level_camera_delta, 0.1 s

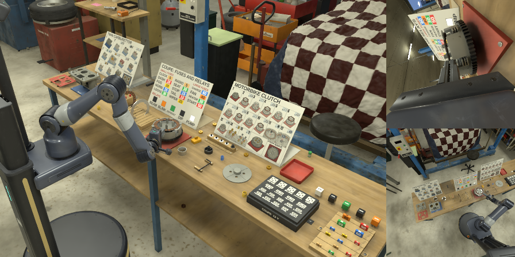R -155 1009 1522, 26 8 96, -3 100 -7, 2. Base. Camera 1099, 0 55 84, 100 0 0

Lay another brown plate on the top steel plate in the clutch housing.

R501506500500500500498 B500500500
